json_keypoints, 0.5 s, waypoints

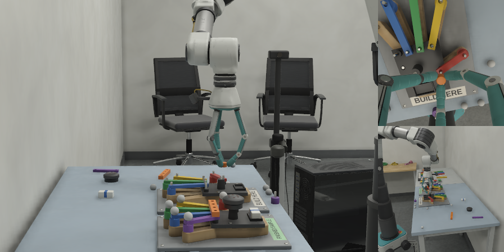R 306 -330 102, 0 0 -100, -98 -21 0, 13, tips 0 -13 199, 11 7 200, -11 6 200. Base. Camera 1352 867 458, -60 -78 -16, -79 61 0
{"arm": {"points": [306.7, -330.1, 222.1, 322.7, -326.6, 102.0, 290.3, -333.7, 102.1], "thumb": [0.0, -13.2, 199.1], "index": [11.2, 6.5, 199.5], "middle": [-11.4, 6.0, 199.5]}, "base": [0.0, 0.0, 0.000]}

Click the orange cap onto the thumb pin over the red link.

{"arm": {"points": [306.8, -329.7, 194.5, 316.6, -327.7, 74.5, 297.1, -331.9, 74.5], "thumb": [0.0, -11.6, 198.9], "index": [8.4, 4.4, 198.6], "middle": [-8.0, 4.7, 198.6]}, "base": [0.1, 0.0, 0.000]}
